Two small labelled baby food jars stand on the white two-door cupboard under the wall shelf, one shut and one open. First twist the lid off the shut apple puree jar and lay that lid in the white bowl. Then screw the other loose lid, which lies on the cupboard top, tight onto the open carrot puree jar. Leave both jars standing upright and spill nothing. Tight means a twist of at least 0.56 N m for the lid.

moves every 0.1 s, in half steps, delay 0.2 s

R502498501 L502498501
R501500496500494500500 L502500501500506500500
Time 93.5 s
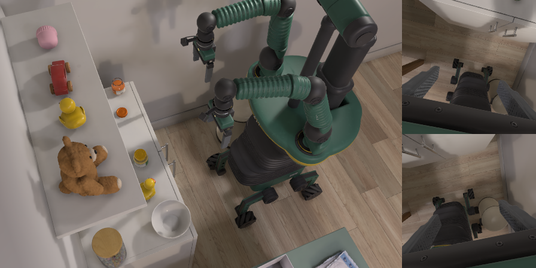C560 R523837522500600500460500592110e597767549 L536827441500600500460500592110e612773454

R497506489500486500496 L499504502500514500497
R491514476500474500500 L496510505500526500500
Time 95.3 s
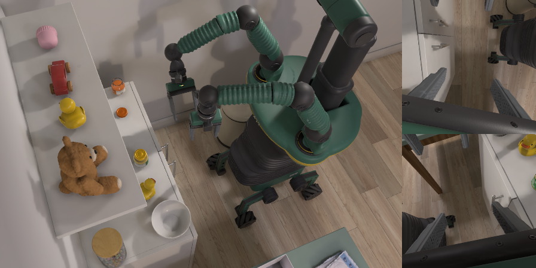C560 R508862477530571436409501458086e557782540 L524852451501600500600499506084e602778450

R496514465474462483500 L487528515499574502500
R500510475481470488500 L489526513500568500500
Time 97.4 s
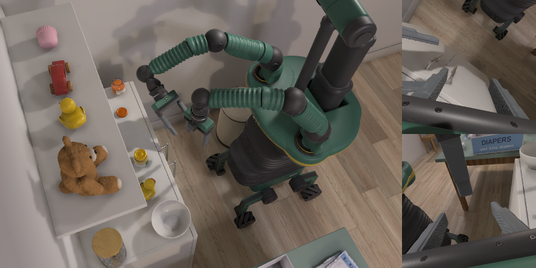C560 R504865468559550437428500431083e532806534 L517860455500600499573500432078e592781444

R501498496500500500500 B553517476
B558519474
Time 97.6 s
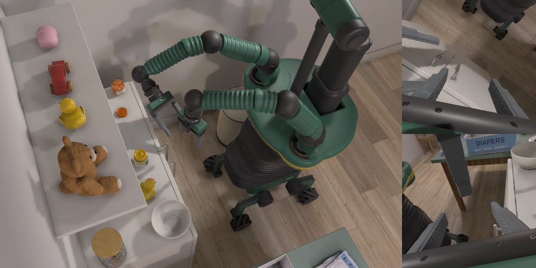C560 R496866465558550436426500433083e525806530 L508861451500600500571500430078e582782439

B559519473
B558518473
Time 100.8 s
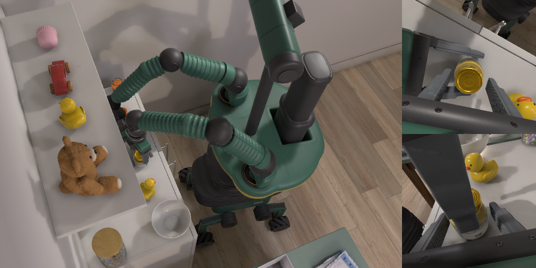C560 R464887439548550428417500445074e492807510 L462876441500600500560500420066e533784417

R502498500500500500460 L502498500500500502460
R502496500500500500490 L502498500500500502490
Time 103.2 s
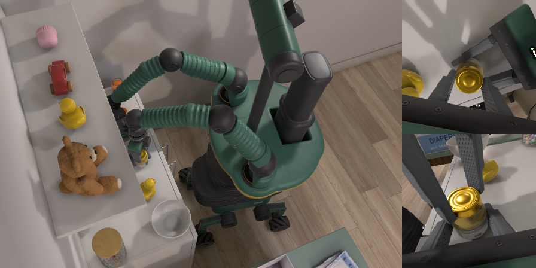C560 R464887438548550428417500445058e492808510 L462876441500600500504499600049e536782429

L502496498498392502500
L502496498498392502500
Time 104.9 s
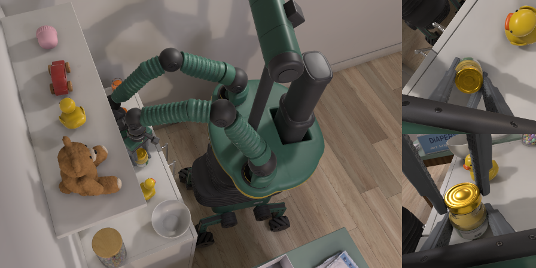C560 R464887439548550428417500445058e492808510 L462874441501600500434500425049e537782434

L510468485500510500500
R500496500 L517462472500520500500
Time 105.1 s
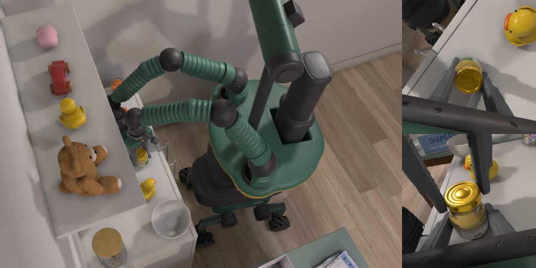C560 R464887439548550428417500445073e492808511 L462873441501600500434500425049e537782434

R495492505 L528456449502536500500
R492486517 L538456430500550500500
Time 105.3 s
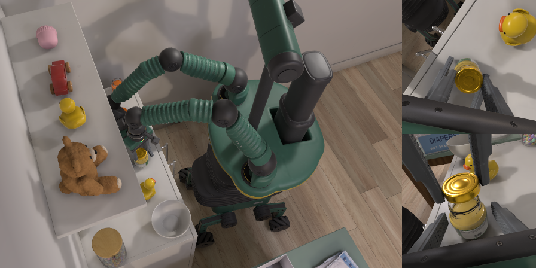C560 R464887439548550428417500445082e492808511 L464869438500600500429500430049e540780432

R484478530502500502500 L547464413500562500500
R477472546505498505500 L550474403500570500500
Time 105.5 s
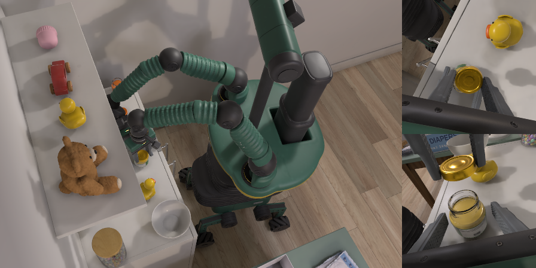C560 R463886440548550428417500445082e492808511 L467865431500600500417500444049e544777428

R468472563513494510500 L552482397500574498500
R465474576520488514500e504492496 L554490398498576498500
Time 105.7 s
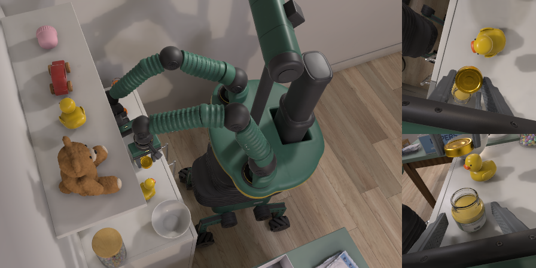C560 R460883445548552429417500444082e492807513 L472862421499600500406500466049e549774424

R463482590531480524500 L555496396498576498500
R464488600540476533500 L555502396498576500500
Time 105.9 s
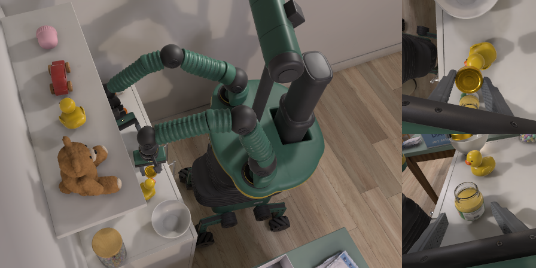C560 R456881453547559435419500441082e493805513 L478861410500600500400500493049e553772421

R463490606545472542500 L552508397500576500500
R461492610547470546500 L552512399500574500500
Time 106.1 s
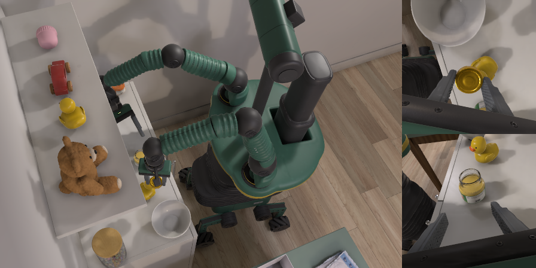C560 R452880464545572448424500435082e495803512 L483861399500600500402500520049e557771418

R459492612545470548500 L549516407498568500500
R457490610543470549497 L542518420498560500500
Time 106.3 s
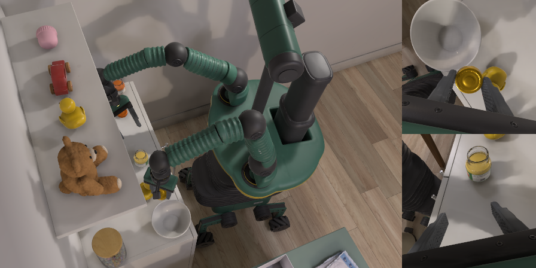C560 R448879475536586465432499427082e498798511 L489863389500600501411499546049e559771415

R460488600537474547497 L531514441498546500500
R464488584529476542500 L523510458498532500500
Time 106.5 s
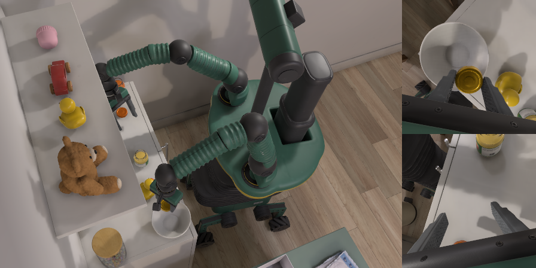C560 R443878487523596482440499420079e503793510 L493865380500600501424499565049e559771413

R475490561521482531500 L513504479498518500500
R483494538514488522500 L505500495
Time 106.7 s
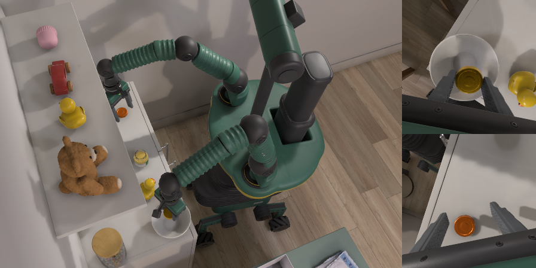C560 R439877496510599493446500416079e508788510 L496867375500600500432500574049e559771412

R492496519
R499496508504498504500
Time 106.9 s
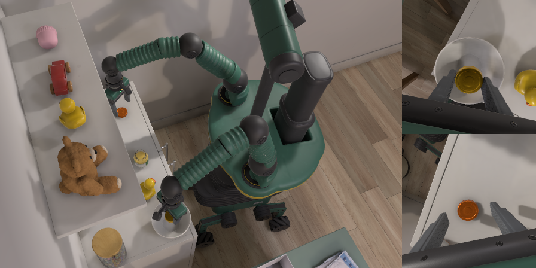C560 R437877500502600499450500413079e511785510 L496867374500600500434500576049e559771412

R502498502
hold
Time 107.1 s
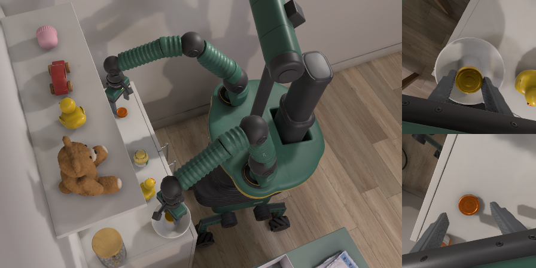C560 R437877501500600500451500413079e511784510 L496867374500600500434500575049e559771412

hold
hold
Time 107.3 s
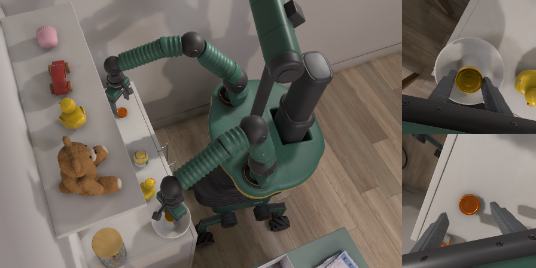C560 R437877501500600500451500413079e511784510 L496867374500600500434500575049e559771412

L502496502
L500496502
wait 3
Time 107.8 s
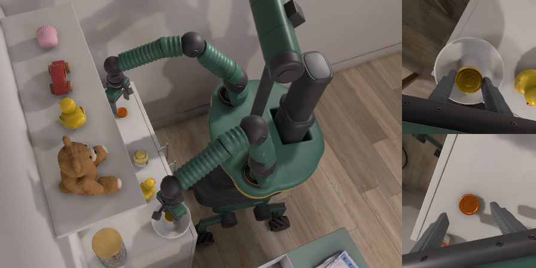C560 R437877501500600500451500413079e511784510 L496867374500600500434500575049e559771412

R500510502500500500497 L504508500
R500522502500500500492 L504522500
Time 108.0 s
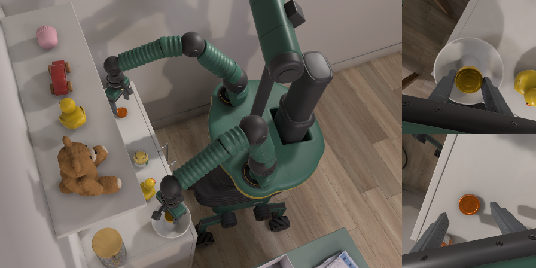C560 R437877501500600500451500413079e511784510 L496867374500600500434500575049e559771412

R500536502 L502538498
R500544500500500500496e485516490 L502550498
